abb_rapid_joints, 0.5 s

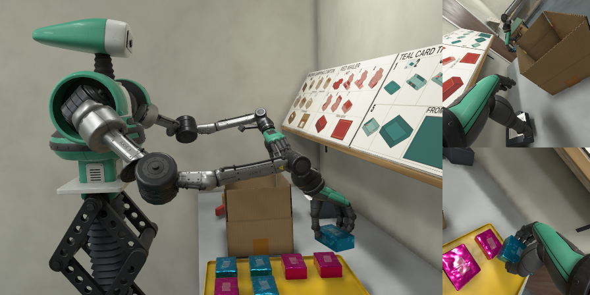R joints 45 33 -32 66 51 -59 -11, 630 -281 140, 0 -1 -100, 94 34 0, 52, tips 15 12 124, 21 79 125, 4 79 125, -12 80 121, -27 75 109. L joints 56 38 -34 59 94 -80 -82, 592 256 232, 21 -15 -97, -12 98 -18, 96, tips 15 12 123, 21 -106 124, 4 -107 125, -13 -107 122, -28 -104 102. Torso joints 367. Base. Camera 342 -1196 503, 2 99 -14, 100 -3 -6
T_ROB_R: MoveAbsJ [45.0,33.3,-32.1,66.0,51.0,-58.8,-11.0], vmax, fine, tool0;
T_ROB_R: g_MoveTo 52.0;
T_ROB_R: Set_thumb [15.5,12.1,124.2];
T_ROB_R: Set_index [21.4,79.0,125.1];
T_ROB_R: Set_middle [4.0,79.2,125.1];
T_ROB_R: Set_ring [-12.3,79.9,121.5];
T_ROB_R: Set_little [-27.3,74.7,109.1];
T_ROB_L: MoveAbsJ [55.5,37.9,-34.1,59.0,94.2,-80.2,-82.2], vmax, fine, tool0;
T_ROB_L: g_MoveTo 96.0;
T_ROB_L: Set_thumb [15.0,12.4,122.9];
T_ROB_L: Set_index [21.3,-106.3,123.9];
T_ROB_L: Set_middle [4.0,-106.6,125.0];
T_ROB_L: Set_ring [-12.7,-106.7,121.6];
T_ROB_L: Set_little [-28.4,-104.3,101.7];
Set_torso [366.9];
Set_base [0.0,0.0,0.0];

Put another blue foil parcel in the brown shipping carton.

T_ROB_R: MoveAbsJ [52.5,30.4,-34.0,78.9,57.9,-75.3,-15.8], vmax, fine, tool0;
T_ROB_R: g_MoveTo 37.1;
T_ROB_R: Set_thumb [16.0,23.1,123.3];
T_ROB_R: Set_index [21.2,71.7,124.3];
T_ROB_R: Set_middle [4.0,74.9,124.3];
T_ROB_R: Set_ring [-12.3,80.2,121.4];
T_ROB_R: Set_little [-27.4,74.9,109.1];
T_ROB_L: Set_thumb [15.1,11.9,122.9];
T_ROB_L: Set_index [21.3,-106.2,124.0];
T_ROB_L: Set_middle [4.4,-106.9,125.1];
T_ROB_L: Set_little [-28.6,-105.2,101.6];
Set_base [-0.1,0.1,0.0];
